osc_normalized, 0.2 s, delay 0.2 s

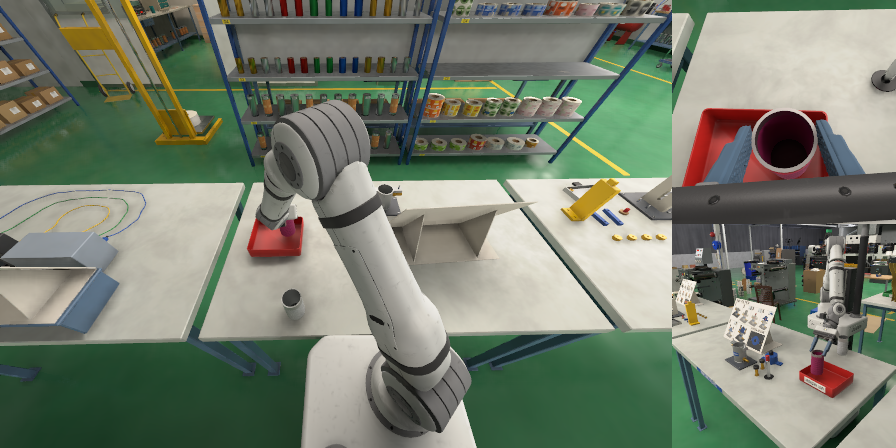R 583 344 1009, 71 10 -70, 14 -99 0, 58. Base. Head 0 49. Camera 3 150 1604, 66 0 -75, 0 -100 0

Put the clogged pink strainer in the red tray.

[0.000, 0.000, -0.055, 0.000, 0.000, 0.000, 0.12, 0.000, 0.000, 0.000, 0.000, 0.000]
